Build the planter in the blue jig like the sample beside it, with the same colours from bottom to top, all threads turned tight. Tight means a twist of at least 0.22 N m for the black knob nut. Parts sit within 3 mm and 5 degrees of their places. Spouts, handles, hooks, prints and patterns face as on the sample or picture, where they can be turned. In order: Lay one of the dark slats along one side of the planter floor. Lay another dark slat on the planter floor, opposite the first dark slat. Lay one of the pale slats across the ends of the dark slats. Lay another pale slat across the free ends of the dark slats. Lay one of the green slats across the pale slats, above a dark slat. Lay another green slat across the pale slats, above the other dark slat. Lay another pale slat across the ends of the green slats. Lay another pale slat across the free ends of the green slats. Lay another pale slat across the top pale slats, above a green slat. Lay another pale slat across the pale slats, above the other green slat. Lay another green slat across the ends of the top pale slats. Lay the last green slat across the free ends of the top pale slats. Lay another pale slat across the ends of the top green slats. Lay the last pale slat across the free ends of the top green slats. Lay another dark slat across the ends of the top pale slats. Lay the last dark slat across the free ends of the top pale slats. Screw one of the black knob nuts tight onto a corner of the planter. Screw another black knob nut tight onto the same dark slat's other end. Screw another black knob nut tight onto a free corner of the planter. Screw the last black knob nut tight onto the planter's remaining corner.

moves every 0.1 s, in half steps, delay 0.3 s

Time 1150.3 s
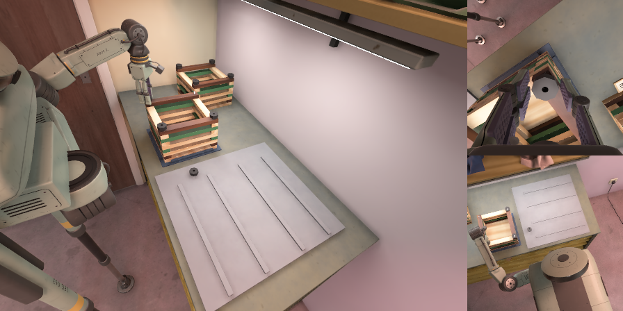C544 R419621460500600500491500600043e360589397

R500500500500494500500
hold
hold
R500500500500524500500
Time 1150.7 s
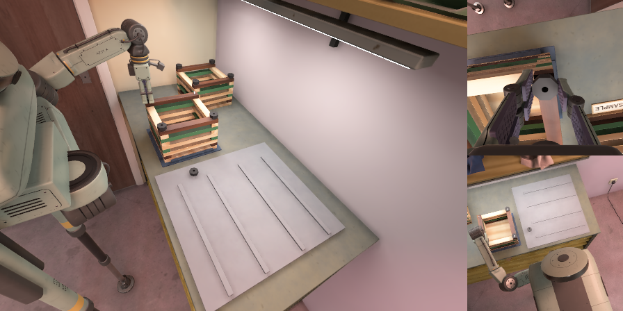C544 R419621459500600500465500594033e360589397

R500500500500552500500
R500500500500576500500e499518509
R500500500500596500500e500514507
R500500500500604500500e500500500
